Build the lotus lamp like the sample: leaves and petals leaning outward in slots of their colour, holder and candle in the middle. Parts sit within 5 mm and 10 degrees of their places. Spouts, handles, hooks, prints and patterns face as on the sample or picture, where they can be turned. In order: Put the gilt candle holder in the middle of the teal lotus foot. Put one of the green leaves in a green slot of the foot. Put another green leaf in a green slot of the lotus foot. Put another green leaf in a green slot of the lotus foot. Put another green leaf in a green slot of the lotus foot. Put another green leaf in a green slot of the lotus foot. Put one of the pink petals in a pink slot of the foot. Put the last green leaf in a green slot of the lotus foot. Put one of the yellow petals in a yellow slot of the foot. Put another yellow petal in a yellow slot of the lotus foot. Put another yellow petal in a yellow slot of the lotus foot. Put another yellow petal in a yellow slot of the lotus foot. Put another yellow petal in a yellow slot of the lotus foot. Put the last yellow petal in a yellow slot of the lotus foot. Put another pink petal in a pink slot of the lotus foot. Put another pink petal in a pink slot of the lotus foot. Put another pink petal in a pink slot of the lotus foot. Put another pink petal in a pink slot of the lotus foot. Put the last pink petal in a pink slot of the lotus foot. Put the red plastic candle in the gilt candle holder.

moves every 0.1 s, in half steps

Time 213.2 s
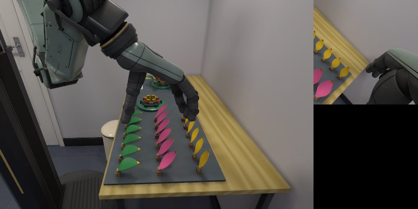C528 R501551334500600500596500529115t519487648i527625649m505626650r484626645e427539376

hold
R500494500
R500484500e500484500
R500476500e498474500
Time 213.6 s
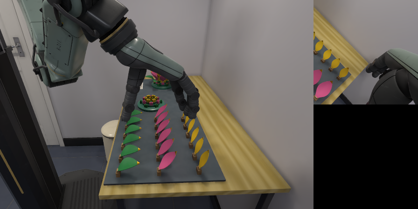C528 R501548334500600500596500529115t519487648i527625649m505626650r484626645e427538376

R500478500e498476502
hold
hold
hold
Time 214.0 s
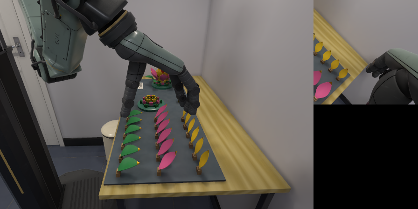C528 R501547334500600500596500529115t519487648i527625649m505626650r484626645e427535376

hold
hold
B502500502
B511500511
B524500523
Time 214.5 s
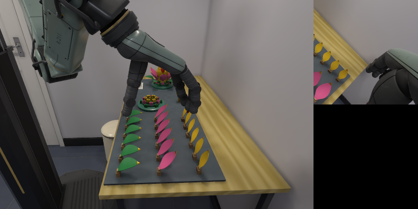C528 R503546335501600500595499530115t519487648i527625649m505626650r484626645e429535377

R507504505 B533501532
R511504508 B533501533
B524501523
B510500510
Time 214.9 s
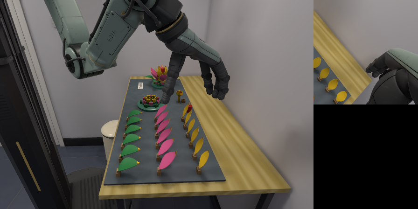C528 R524547353499600500592501538115t519487648i527625649m505626650r484626645e444535387

R485494491 B499500510
B493500521
B491500536
R506502508 B490500547
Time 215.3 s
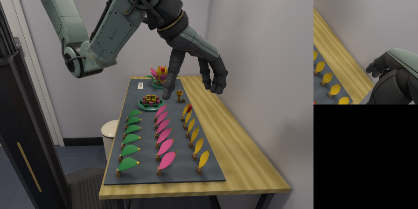C528 R523546359500600500590500544115t519487648i527625649m505626650r484626645e444535389

B490500554
B489499556
R496498498 B489500553
B490500546
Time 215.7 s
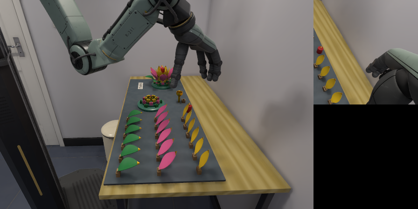C528 R527546381500600500581500558115t519487648i527625649m505626650r484626645e444535397

B492500537
B495500524
R502500500 B498500510
R499500496
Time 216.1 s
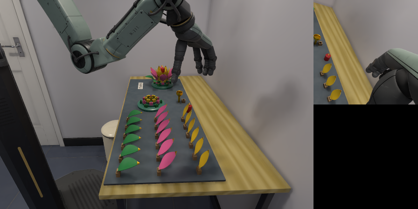C528 R528547391500600500576500565115t519487648i527625649m505626650r484626645e443535401

hold
hold
hold
hold
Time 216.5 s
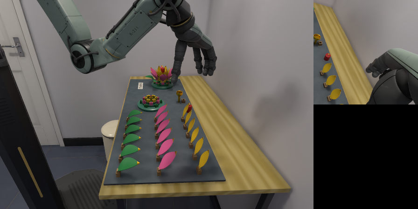C528 R528547390500600500576500564115t519487648i527625649m505626650r484626645e443535400

E500498
E498482
E496457
E494436
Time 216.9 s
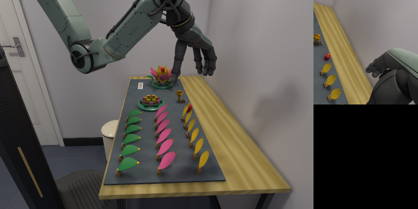C528 R527547390500600500577500564115t519487648i527625649m505626650r484626645e443535400

E493435
E495454
hold
hold
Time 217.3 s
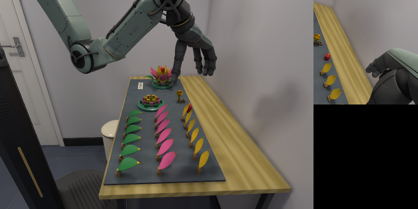C528 R527547390500600500577500564115t519487648i527625649m505626650r484626645e443535400

hold
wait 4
Rr500498500
Ri502500500m501500500r500477500
Ri503500500m502500500r501439484
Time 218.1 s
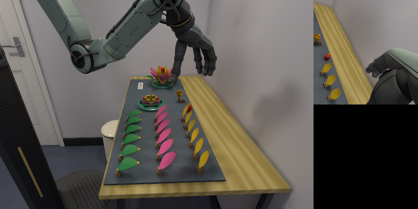C528 R527547390500600500577500564115t519487648i528625649m505626650r484619646e443535400

Rm503500500r502428449
Rr502453438
Rr502485455
Rr501498486
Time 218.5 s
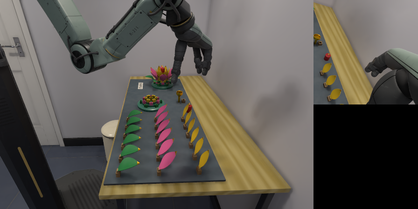C528 R527547390500600500577500564115t519487647i530625649m508626650r486548585e443535400

Rr501500495
R499502504t500502501i500496501m500498500
R500508518t500505501i500492501m500495500r500501497
R502516539500502500500t500508501i501490500m500492500
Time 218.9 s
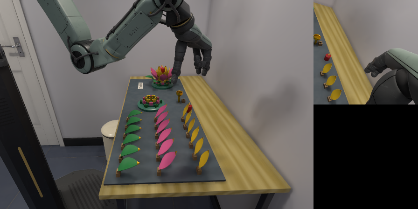C528 R528547392500600500577500564114t520489648i530620650m508624650r487548580e442536401

R505526566500502498500t500510501i501490500m500490500
R505534587500502498500t500510501i500490500m500489500
R507538597502504498500i500490500m500489500
R506542601502504498500t500504499i500490500m500489500
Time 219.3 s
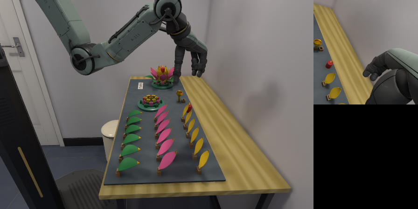C528 R529554409501600501578499563088t520502651i531607650m508610650r487548580e437540410

R506542601500504498500t500503498i500490500m500489500
R506542601501504496500t500506499i500489500m500489500
R506542603503504496500t500509499i500495500m500490500
R506540603503504496500t500510500i500495500m500495500
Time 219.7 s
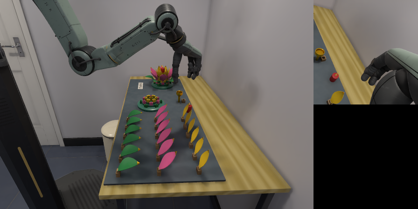C528 R530564432502600501580498560068t520508649i531594650m508596650r487548580e431544420

R506542601503504496500t500511500i500497500m500495500
R506542601t500501500i500499500m500499500
R506542601502504498500t500507499i500495499m500494499r500500499
R508542602503504496500t500501500i500499500m500499500r500500501
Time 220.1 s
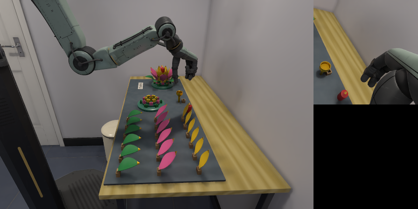C528 R532573454503600502582496558057t520516649i531592650m508592650r487549579e427545427

R508544602503504496500t500504500r500500501
R506544601503504496500t500506500i500498500m500498500r500500499
R506546599t501516498i499492499m500493498r500500496
R506548593502504498500t500501500i500501500m500501500r500499500
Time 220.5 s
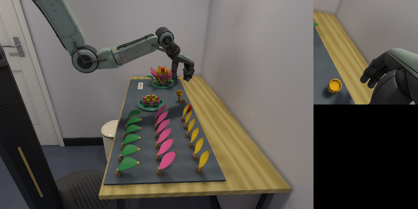C528 R533583477504600503583495556043t520525648i530587650m508588649r487549578e427545433

R505548576r500500502
R505546556503502496500t499493501r500500502
R503542533
R501534515
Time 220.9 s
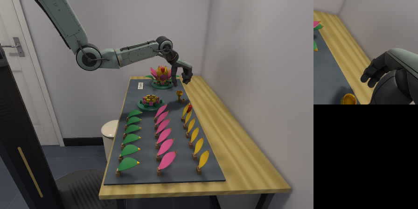C528 R534593490505600503584494554050t520522649i531591650m508591650r487548580e428544437

R501518504
hold
hold
hold
R498510498500512500500
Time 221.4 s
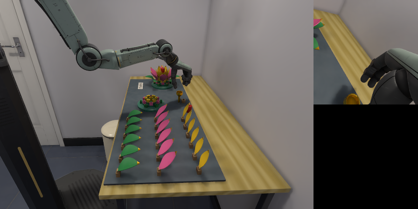C528 R534595491506600504584493554050t519522649i531591650m508591650r487548580e428544437

R498522498500524500500
R496536499498532500500
R496544499498532500500
R498542500500522500500
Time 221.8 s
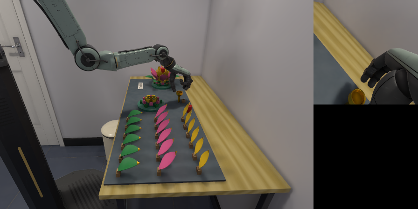C528 R534602490506600502594493535050t519522649i531591650m508591650r487548580e425545438

R498534500500510500500
R500520500
R500506500
R500498500500500498500
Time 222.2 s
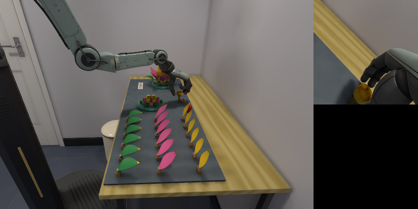C528 R534607490506600502595494531050t519522649i531591650m508591650r487548580e425545439

hold
hold
Rt500503500i500498500m500499500
Rt500506500i500495500m500495500
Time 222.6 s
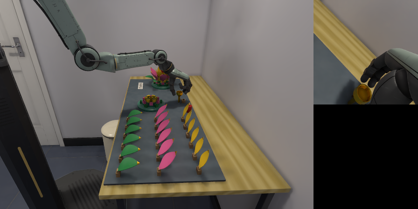C528 R534607490507600502595493530048t520523649i531590650m508591650r487548580e425545439

hold
Rt500504500i500495500m500495500
Rt500504500i500495500m500495500
Ri500495500m500495500
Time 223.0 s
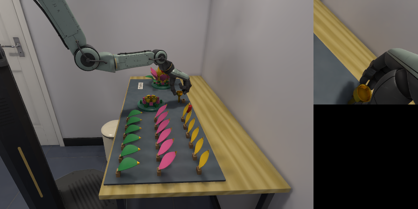C528 R534607490507600502595493530035t520529649i531583650m508584650r487548580e425545439

Rt500504500i500495500m500495500
Rt499500500i500498500m500495500
Rt500499500i500501500m500495500
Rt500504499i500498499m500500499
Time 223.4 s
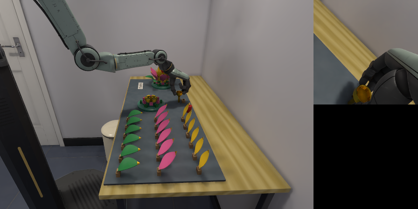C528 R534607490507600502595493530034t519528649i531582650m508579650r487548580e425545439

Rt501509498i499496499m500500499r500500497
Rt501507499i500497500r500500496
R500498500
R500484500r500500496
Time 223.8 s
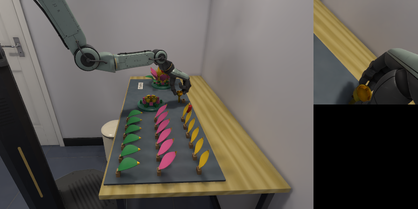C528 R534607490507600502595493530032t520530649i531581650m508581650r487548576e425545439

R498466500t500505499m500498499
R492454498500504500500r500500497
R484452497500508500500i499496499r500501497
R463454492498520502500
